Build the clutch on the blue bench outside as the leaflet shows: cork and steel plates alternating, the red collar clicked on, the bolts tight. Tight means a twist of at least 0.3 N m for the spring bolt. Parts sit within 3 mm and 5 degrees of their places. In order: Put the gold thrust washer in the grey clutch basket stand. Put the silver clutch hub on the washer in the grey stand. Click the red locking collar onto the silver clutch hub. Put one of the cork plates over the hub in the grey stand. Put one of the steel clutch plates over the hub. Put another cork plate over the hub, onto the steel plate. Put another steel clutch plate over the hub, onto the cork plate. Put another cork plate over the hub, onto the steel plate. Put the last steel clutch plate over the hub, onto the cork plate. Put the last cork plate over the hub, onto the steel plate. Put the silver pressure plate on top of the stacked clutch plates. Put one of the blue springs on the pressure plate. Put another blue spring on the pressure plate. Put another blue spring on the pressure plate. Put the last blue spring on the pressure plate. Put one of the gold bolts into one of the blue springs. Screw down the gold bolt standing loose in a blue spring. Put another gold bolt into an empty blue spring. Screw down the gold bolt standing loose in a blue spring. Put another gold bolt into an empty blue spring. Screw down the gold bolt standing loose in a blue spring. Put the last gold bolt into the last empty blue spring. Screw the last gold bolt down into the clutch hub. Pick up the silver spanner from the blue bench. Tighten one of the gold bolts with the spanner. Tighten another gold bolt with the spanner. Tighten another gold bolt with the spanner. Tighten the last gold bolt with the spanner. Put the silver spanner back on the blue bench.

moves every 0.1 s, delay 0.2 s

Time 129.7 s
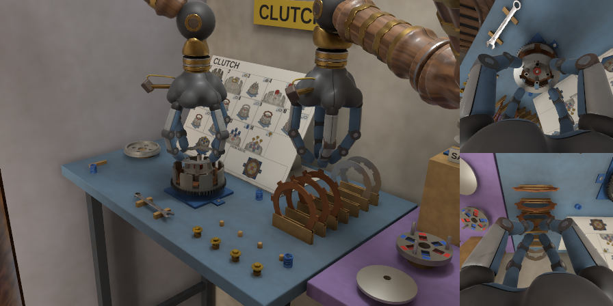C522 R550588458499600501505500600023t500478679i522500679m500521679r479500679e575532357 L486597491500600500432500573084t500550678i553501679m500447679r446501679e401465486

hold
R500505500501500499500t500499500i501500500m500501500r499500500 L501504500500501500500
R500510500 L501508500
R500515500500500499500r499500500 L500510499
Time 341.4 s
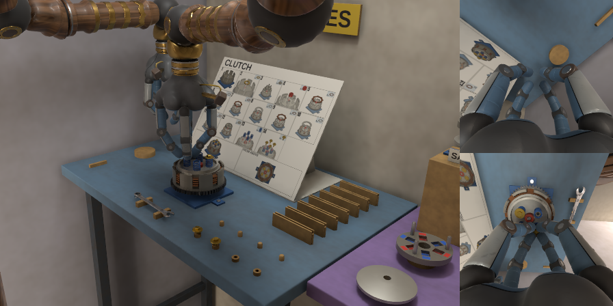C522 R480599492500600499401500516013t500484679i515498678m500517679r483500679e521513397 L462598555500600500420500439026t500523679i523500679m500477679r477500679e391521479

R499504497501549500500m501500500
R499503496500549500500t500502500m501499499
R498501497500550500500t500503499i497499498m501498499e491502500
R498501497500550500500t500504499i496498498r501499500
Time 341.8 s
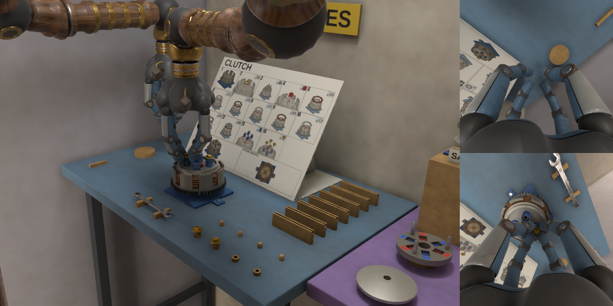C522 R480600493500600500438500578017t500481680i521503682m500518680r483501679e518517396 L462598556500600500420500439026t500523679i523500679m500477679r477500679e391521479

R499501497500551500500t500505498i496498498m500498499r502499499
R499500497500551500500t500506497i497498498r503499499
R499500498500551500500t500506497i497498498
R499500498500551500500t500506497i497498498m500497499r504498498e491501501
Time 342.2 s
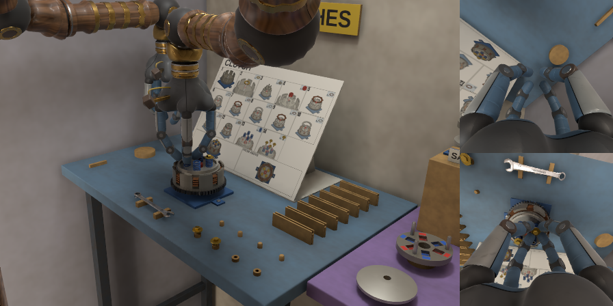C522 R479601492500600500517500599017t500481680i518501680m500518680r481501680e516519394 L462598556500600500420500439026t500523679i523500679m500477679r477500679e391522479

R499500497500551499500t500506497r505498498
R499500498500551499500t500506496i497499498m500496498r506498497
R499500498501552500500t500507497
R499500498501552500500t500506497i496500499r507498497
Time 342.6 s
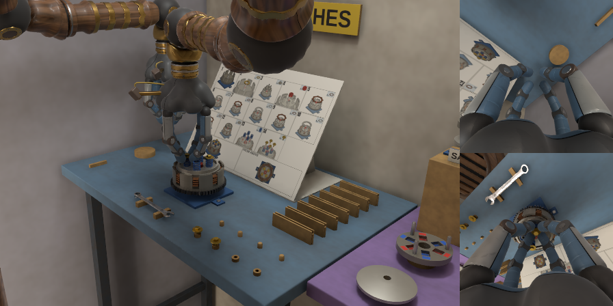C522 R479601492500600499574500567016t500482680i517500679m500518680r481501680e513521394 L462598556500600500420500439026t500523679i523500679m500477679r477500679e391522479

R499500497500551500500t500507497i496500499m500495498e491499501
R499500498500551500500r508497497
R500500498500551500500m500493497r508497496
R499500497500551500500m500492496
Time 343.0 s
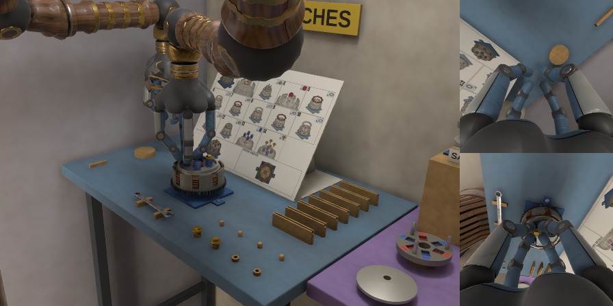C522 R479601492500600500600500498016t500484679i517500680m500519680r481501680e511523392 L462598556500600500420500439026t500523679i523500679m500477679r477500679e391521479

R499500497500551499500i495499498r509498496
R499500498500551499500m500491496r508498496
R499497498500536500500i494499497m499491496r509498496
R499492497500516500500m499490495r509498495
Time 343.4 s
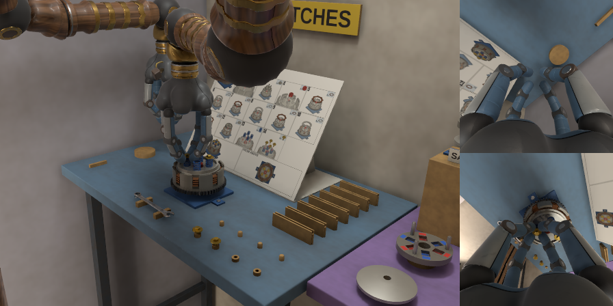C522 R479601492500600500571500430016t500484679i518500680m501519680r482500680e507525391 L462598556500600500420500439026t500523679i523500679m500477679r477500679e391522479

R499492497t500505497i493499496m498489494
Ri493500496
R500499498t500497501i497500499r498501501
Rt500496502i498501499m499495498r496501502
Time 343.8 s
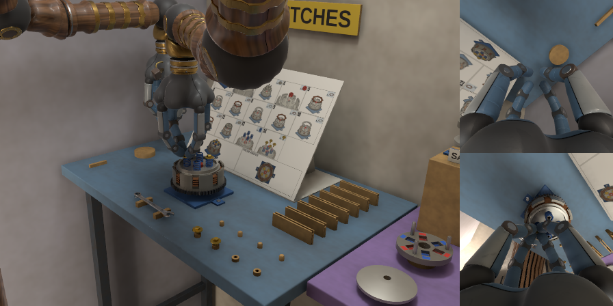C522 R479599492500600500561500421007t500488677i515499678m501514678r488499677e507525391 L462598556500600500420500439026t500523679i523500679m500477679r477500679e391522479

R500499498500500500500m499496498
R500499498501485500500i499501499e503494504
R500499498501465500500m499496498
R500499498500453500500
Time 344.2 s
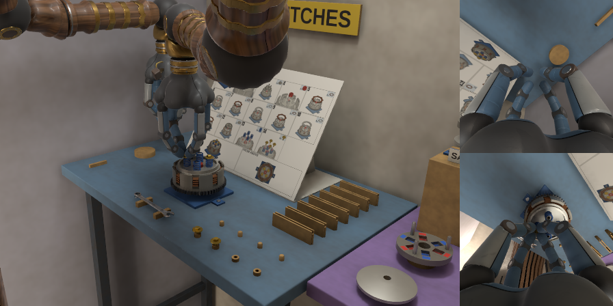C522 R479599492500600500568500427011t500484679i514500678m500514678r485500678e508525391 L462598556500600500420500439026t500523679i523500679m500477679r477500679e391521479

R499499498500450501500i501500500m500497498
R500499499500450501500i501500500m501497498
R500499499500450500500i502500501m502497498e506490507
R500498498500449500500m503497499
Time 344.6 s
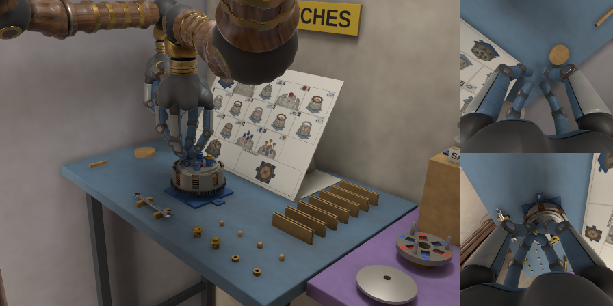C522 R479599492500600500600500491011t500484679i514500677m498515678r484500679e511523392 L462598555500600500420500439026t500523679i523500679m500477679r477500679e391521479

R500499498500449501500i501500501m503497499
R500499498500450501500
R500499498500450501500
R500499498500450500500m501499499
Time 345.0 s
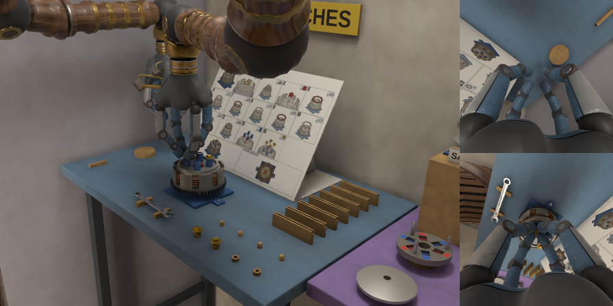C522 R479599492500600500578499563011t500484679i516500679m500515678r484500679e514522393 L462598556500600500420500439026t500523679i523500679m500477679r477500679e391522479

R500499498500450500500m501500500e504487509
R500499498500451500500
R501499499500452501500m500501500
R500499498499452501500m499502501
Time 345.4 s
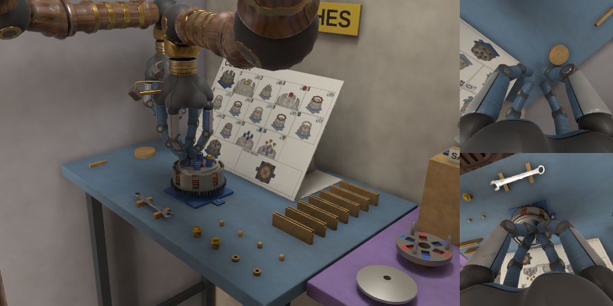C522 R479599492501600501513499599010t500484679i516500679m501514678r484500679e518519395 L462598556500600500420500439026t500523679i523500679m500477679r477500679e391521479

R500499498500452500500
R500498499500452500500r500501500
R500499498500452500500
R501499498500452500500
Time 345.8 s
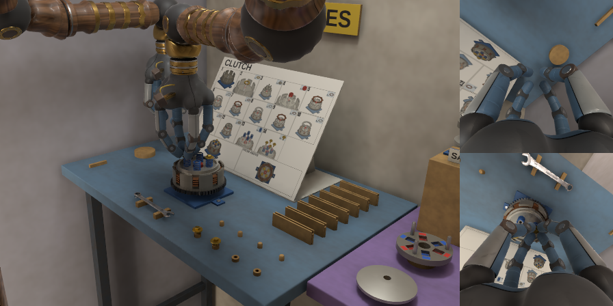C522 R479599492500600500444500583012t500484679i516500679m500516679r484500679e519516396 L462598556500600500420500439026t500523679i523500679m500477679r477500679e391522479

R501499498500452500500e501489506
R500498499500452500500
R500498498500452501500
R500499498500452501500
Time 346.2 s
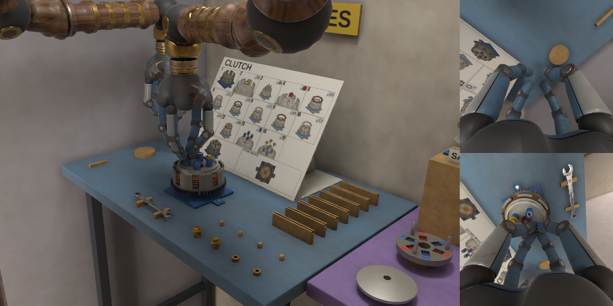C522 R479599492500600500403500524012t500484679i516500679m500516679r484500679e521513397 L462598556500600500420500439026t500523679i523500679m500477679r477500679e391521479

R500499498500452500500
R500498498500452500500
R500499498500451500500e499490505
R500499498500452500500
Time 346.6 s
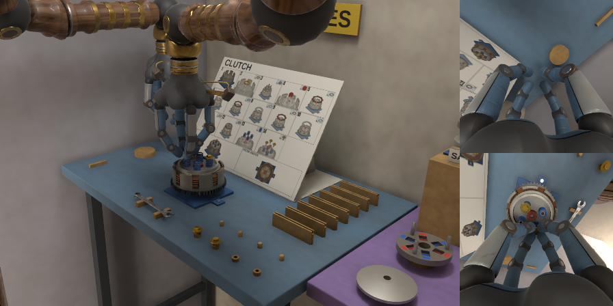C522 R479599492500600500412500453012t500484679i516500679m500516679r484500679e522511398 L462598556500600500420500439026t500523679i523500679m500477679r477500679e391521479

R501498498500452501500
R500499498500452501500
R500499498501452500500e499487507
R499499498501455500500e501477511
